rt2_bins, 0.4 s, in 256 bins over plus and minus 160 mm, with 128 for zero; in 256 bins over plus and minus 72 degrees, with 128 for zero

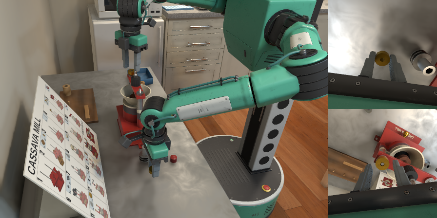R 635 136 242, 0 0 -100, -62 79 0, 42. L 622 453 42, -1 0 -100, 8 -100 0, 28. Camera 771 1032 655, -24 -80 -55, -97 26 5

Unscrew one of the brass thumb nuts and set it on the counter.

0 128 128 116 128 129 127 158 128 129 107 128 129 124 255
